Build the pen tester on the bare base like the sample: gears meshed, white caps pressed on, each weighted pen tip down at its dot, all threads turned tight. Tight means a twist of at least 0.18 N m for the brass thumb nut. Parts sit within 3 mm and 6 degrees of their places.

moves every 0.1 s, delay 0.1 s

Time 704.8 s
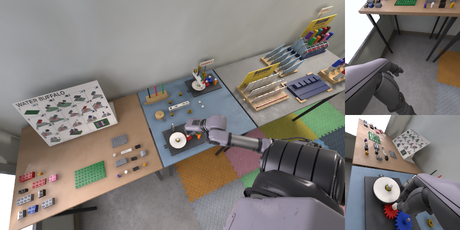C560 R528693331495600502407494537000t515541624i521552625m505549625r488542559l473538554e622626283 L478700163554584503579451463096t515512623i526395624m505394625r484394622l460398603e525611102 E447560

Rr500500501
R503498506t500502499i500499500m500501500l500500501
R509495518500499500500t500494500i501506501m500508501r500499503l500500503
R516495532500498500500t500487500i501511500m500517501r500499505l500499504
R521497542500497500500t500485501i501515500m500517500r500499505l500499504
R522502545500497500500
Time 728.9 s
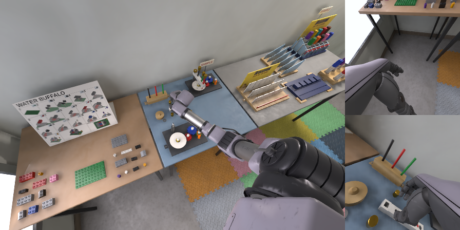C560 R505698387499600504461496592036t515521625i523572625m505572625r489540566l473538559e566645299 L478700163554584503579451463096t515512623i526395624m505394625r484394622l460398603e525611102 E447560

R500500501500501500500
hold
hold
hold
R501512497
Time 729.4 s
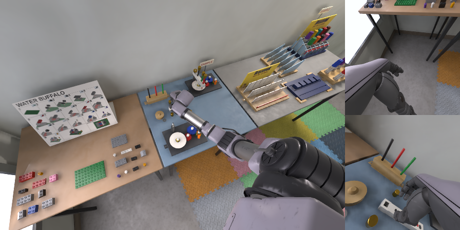C560 R505698387499600504462496592036t515521625i523572625m505572625r489540566l473538559e566645299 L478700163554584503579451463096t515512623i526395624m505394625r484394622l460398603e525611102 E447560

R501524495501499500500
R501527495
R500522498
R500512500
hold
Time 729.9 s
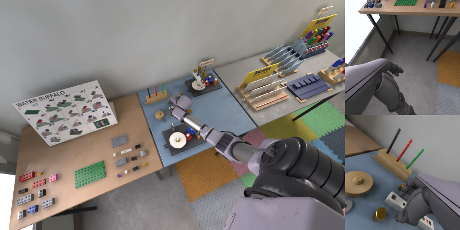C560 R505708386498600505461495592036t515521625i523572625m505572625r489540566l473538559e563646297 L478700163554584503579451463096t515512623i526395624m505394625r484394622l460398603e525611102 E447560

hold
R500500500
Rt500502500i500498500m500499500
Rt501503500i500499500
Rt501511498i500495499m500496499r500500499l500500499
Rt500503500i500497500m500498500r500500501l500499500
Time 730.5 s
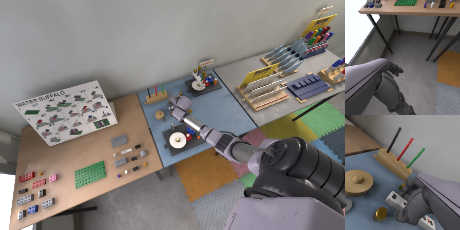C560 R506709386499600505461495592033t515523624i523571625m505571625r489540566l473538559e563646296 L478700163554584503579451463096t515512623i526395624m505394625r484394622l460398603e525611102 E447560

Rt500503500i500496500m500495500
Rt500501501i500497501r500500501l500500501
Rt500503500i500496500m500496500
Rt500504500i500495500m500496500
Rm500496501
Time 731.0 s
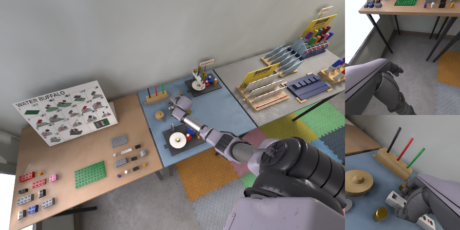C560 R506709386499600505461495592021t515529624i522565626m505565625r489540567l473537560e563646296 L478700163554584503579451463096t515512623i526395624m505394625r484394622l460398603e525611102 E447560

Rt501511497i500494498m500496498r500500498l500500499
Rt502522492i499490496m500492496r500500497l500500497
Rt503525490i499489496m500491495r500500497
Rt502521492r500500497l500500497
Rt502521492i499487496m500490496r500500497
Rr500500497l500500498
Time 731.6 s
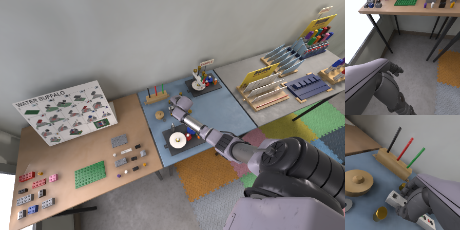C560 R506709386499600505461495592017t515532624i522563625m505564624r489540562l473538556e563646296 L478700163554584503579451463096t515512623i526395624m505394625r484394622l460398603e525611102 E447560

Rr500500497l500500498
hold
R500499501t503520493i499488496r500501497l500501498
R500496501i499489497l500501498e499496501 L500496500e500496500
R500489500t503519494m500491497r500501498l500501498e499489501 L500489500e500490500
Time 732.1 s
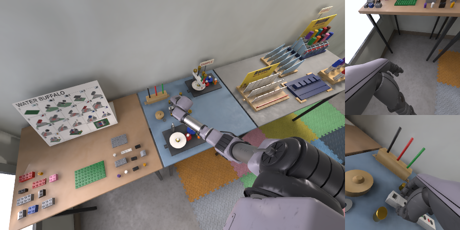C560 R506709386499600505461495592017t515532624i522563625m505564625r488541558l473538553e563646297 L478700163554584503579451463096t515512623i526395624m505394625r484394622l460398603e525610102 E447560

R500481500r500501499e499481500 L500482500e500482500
R500476500t502518494r500501499l500501499e500478501 L500476500e499477499
R500471500i499490497m500492497r500501499e502477501 L500472500e497473496
R500472500t502516495i499491497m500493497l500501499e501477501 L500473500e497474497
R500476500e500478501 L500476500e499477499
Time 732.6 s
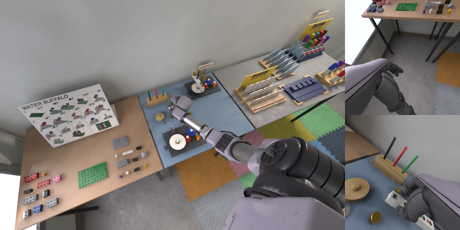C560 R503708390499600505462495592017t515531624i522563625m505563625r488543556l472539551e560646300 L472700168554584502578451461096t515512623i526395624m505394625r484394622l460398603e517609104 E447560

R500479500e499478501 L500479501e500479500
R500477500t502515495e499478501 L500478500e500478500
R500478500e499478501 L500479500e500478500
R500478500e499477501 L500477500e500477500
R500478500e499477501 L500478500e500478500
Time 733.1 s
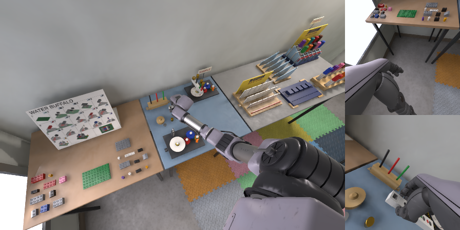C560 R505704384499600505463495593017t515531624i522563625m505563625r488543556l472540551e562642294 L474696162554584502578451461096t515512623i526395624m505394625r484394622l460398603e518605099 E447560

R500481500t502517495e498478500 L500481500e502481502
R500486500e497480500 L500487500e504486505
hold
hold
L500500500
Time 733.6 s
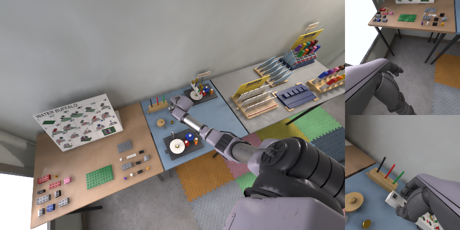C560 R502710388499600505461495592017t515531624i522563625m505563625r488543556l472540551e559648298 L474702165554584503579451462096t515512623i526395624m505394625r484394622l460398603e520613104 E447560

hold
hold
R500496494500506500500
R500493487500511500500
R499493481499515500500
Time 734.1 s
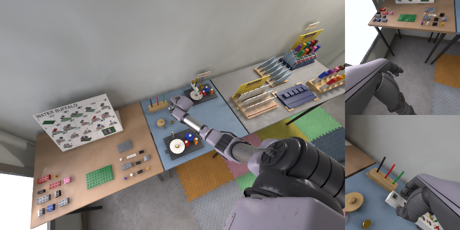C560 R503709386499600505466495594017t515531624i522563625m505563625r488543556l472540551e560649295 L474702165554584503579451462096t515512623i526395624m505394625r484394622l460398603e520613104 E447560

R499495480499517500500
R499496480500519500500
R499496479500520499500
R499496479500519499500
R499497480500519500500
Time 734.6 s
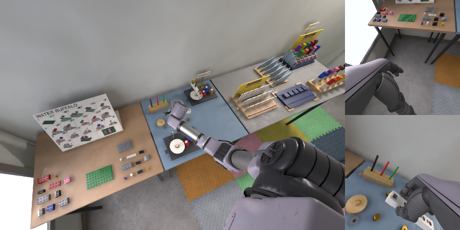C560 R502707376500600504498496600017t515531624i522563625m505563625r488543556l472540551e556652286 L474702165554584503579451462096t515512623i526395624m505394625r484394622l460398603e520613104 E447560

R500498480500519500500
R500498479500519499500
R499498479500519499500
R499499479500519500500
R499499480500519500500t502516495i499492498
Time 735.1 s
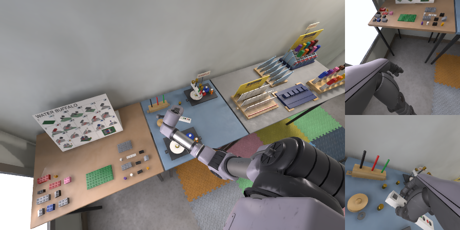C560 R502706365502600505531495595017t515531624i522563625m505563625r488543556l472540551e549654279 L474702165554584503579451462096t515512623i526395624m505394625r484394622l460398603e520613104 E447560

R500499479500520500500
R499499479500520499500
R499499479499519499500
R499500480499519500500
R500500480500519500500t502515496
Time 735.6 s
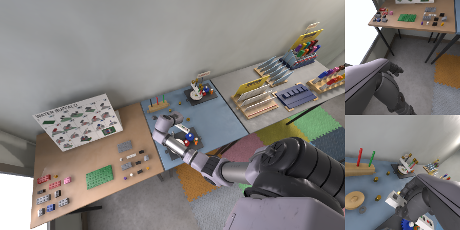C560 R502705354503600503562495579017t515531624i522563625m505563625r488543556l472540551e541654273 L474702165554584503579451462096t515512623i526395624m505394625r484394622l460398603e520613104 E447560

R500501479500519500500
R500500479500519500500
R500501479499520500500
R500502481499519499500t501513496i499493498m500494497
R499503483500517499500
